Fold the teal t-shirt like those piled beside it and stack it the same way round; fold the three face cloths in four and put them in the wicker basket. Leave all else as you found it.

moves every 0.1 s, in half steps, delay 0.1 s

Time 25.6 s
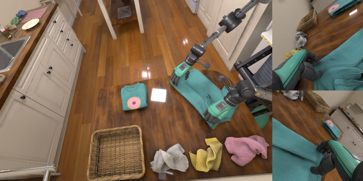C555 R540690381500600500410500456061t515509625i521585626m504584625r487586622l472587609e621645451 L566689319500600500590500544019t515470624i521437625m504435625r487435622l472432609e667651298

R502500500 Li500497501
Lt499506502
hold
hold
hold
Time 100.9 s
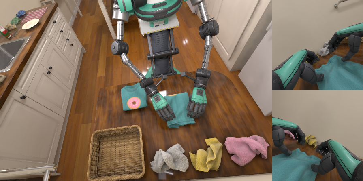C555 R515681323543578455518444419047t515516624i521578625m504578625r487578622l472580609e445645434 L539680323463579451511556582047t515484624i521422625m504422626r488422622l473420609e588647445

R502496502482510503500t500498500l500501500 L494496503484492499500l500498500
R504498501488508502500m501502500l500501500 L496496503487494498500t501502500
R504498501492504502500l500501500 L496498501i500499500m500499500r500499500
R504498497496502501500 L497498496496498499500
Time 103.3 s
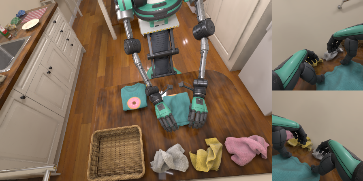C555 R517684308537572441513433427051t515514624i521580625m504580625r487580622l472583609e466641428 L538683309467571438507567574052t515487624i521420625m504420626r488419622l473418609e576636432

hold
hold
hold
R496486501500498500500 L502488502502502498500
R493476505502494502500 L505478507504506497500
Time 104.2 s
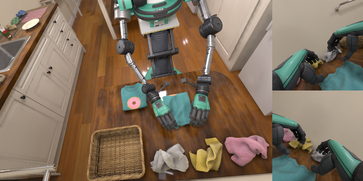C555 R515678310539575447520437425051t515514624i521580625m504580625r487580622l472583609e455639426 L539677311465575444514563576052t515487624i521420625m504420626r488419622l473418609e585635433

R499494529511492506500 L504494530513508495500
R498496533511492506500m500499500 L504496532513508495500m500501500
R499498535512492508500 L502498534513508493500
R499498539514492508500t500501500m499500500l500499500e454468493 L501498538513506493500t500499500r500501500l500501500
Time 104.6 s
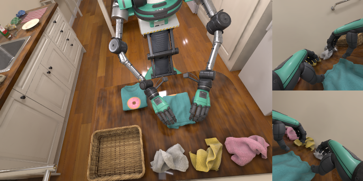C555 R514677317539581455526444422051t515514624i521580625m504580625r487580622l472583609e444635425 L540676318466581453521556581052t515486624i521420625m504420626r488419622l473418609e595631434

R500496541514494508500i500499500m500499500e456464492 L502496542513506493500i500501500
R498498545514494510500i500500501m499500500r500499500e458468496 L501498547515506491500i500500501
R499498547514494510500i500499500m500499500e463472499 L501498549515506491500i500501500
R499498549514494510500i501500500 L500498551515506491500m500501500
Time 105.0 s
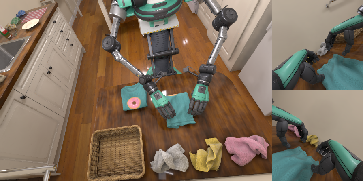C555 R514677326535587465533454418050t515514624i521580625m504579625r487580622l472582609e435629425 L541676327469587463527546585051t515486624i521420626m504421626r488420622l473418609e603629437

R500498551514496511500i500499500 L500498551515504491500
R500498553514496511500l500499500 L498498553515504491500r500501500l500501500e531482512
R500498555512496512500t500501500 L498498553514504489500t500499500i500501500e529482511
R500498553512498512500 L498496553514504489500
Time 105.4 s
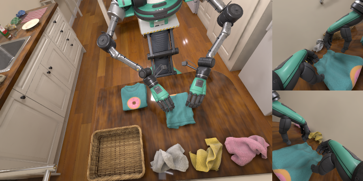C555 R514677337529592475539465415049t515514624i521579625m504579625r487579622l472581609e428625425 L541676339474593473533535588050t515485624i521421625m504421626r488421622l473419609e610626440

R500500553512498510500 L498498553515502491500
R499498549512498510500i500499500r500499500 L497498549513500491500m500501500
R499498547512498510500m500499500 L497500547511500492500
R500498543510500508500 L496498544511502494500
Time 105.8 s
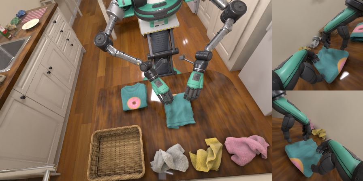C555 R513677349522596483542475413048t515515624i521578626m504579625r487579622l472581609e424623427 L541676350481596481535525590048t515485624i521422625m504422626r488421622l473419609e615625443

R501500536509500506500e492488500 L499498537509502494500
R500500531507500507500 L498498531507500495500
R499498516 L498500519
L499500506
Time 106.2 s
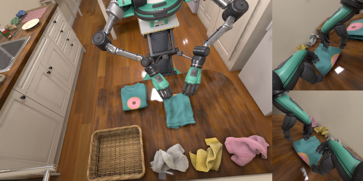C555 R513677356517598489543482412048t515515624i521578626m504578625r487579622l472581609e422621427 L540676358484598487536518591048t515485624i521422625m504422626r488421622l473419609e618624445

hold
R500500500
hold
R502500502 L502500502
R505500503 L505498503 B501498500
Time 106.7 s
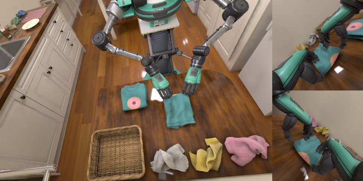C555 R513677356517598489543482412048t515515624i521578626m504578625r487579622l472581609e422621427 L540676358484598487536518591048t515485624i521422625m504422626r488421622l473419609e618624445

R507500505 L507500505 B502497500
R507498507 L507500505 B503495500
R509500506 L509500506 B503494500
R514500510 L512498510 B504492500
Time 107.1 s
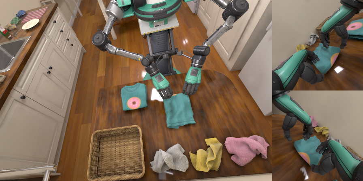C555 R513677356517598489543482412048t515515624i521578626m504578625r487579622l472581609e421621426 L541676358484598487536518591048t515485624i521422625m504422626r488421622l473419609e618623445

R516500511 L514500511 B504492500
R519498513 L519500513 B505491500
R521498512 L521500512 B506490500
R523498514 L523498514 B507488500
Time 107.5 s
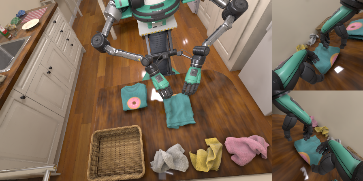C555 R513677357517598489543482412048t515515624i521578626m504578625r487579622l472581609e419622424 L541676358485598487536518591048t515485624i521422625m504422626r488421622l473419609e617623446

R523500514 L523500514 B507487500
R523500516 L523500516 B507487500
R526500517 L526500517 B507487500
R528500519 L528500519 B508486500
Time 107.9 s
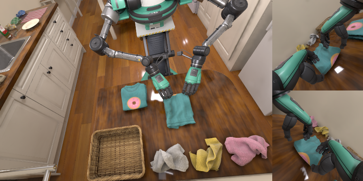C555 R513677356517598489543482412048t515515624i521578626m504578625r487579622l472581609e417624420 L541676358485598487536518591048t515485624i521422625m504422626r488421622l473419609e616621446

R530500519 L528500519 B508485500
R528500517 L528500517 B508485500
R526500517 L528498519 B508485500
R528498519e517502493 L528498519 B508485500
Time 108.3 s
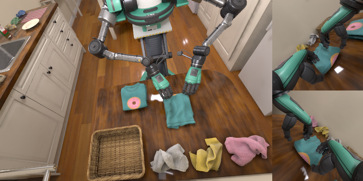C555 R514677356517598489543483412048t515515624i521578626m504578625r487579622l472581609e415626415 L541676358485598487537518591048t515485624i521422625m504422626r488421622l473419609e614619447

R530498519 L528500519 B508485500
R528498519 L528500519 B508486500
R526500519 L528500517 B508486500
R526500517 L525500515 B508486500
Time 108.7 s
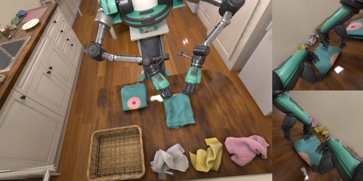C555 R513677356517598489543483412048t515515624i521578626m504578625r487579622l472581609e413627410 L541676358485598487536518591048t515485624i521422625m504422626r488421622l473419609e612616449

R526500517 L526500517 B507487501
R523500516 L523498516 B507488501
R523500514 L523498516 B506488500
R521500514 L521500514 B506489499
